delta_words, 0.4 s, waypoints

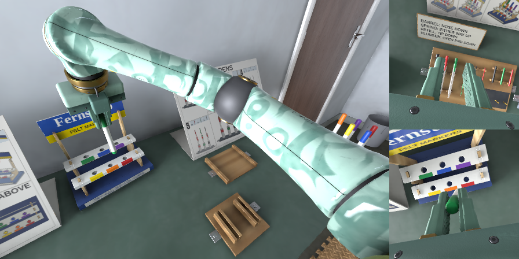R -227 250 369, -20 94 27, 79 -1 62, 13. L -529 240 -90, -23 91 35, 83 0 55, 26. Base. Head -33 37. Camera 482, 0 60 80, 100 0 0

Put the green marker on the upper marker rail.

R left 84 up 3 near 18 ccw 3 close 13 L right 0 tipaway 0 B500500500 E501500
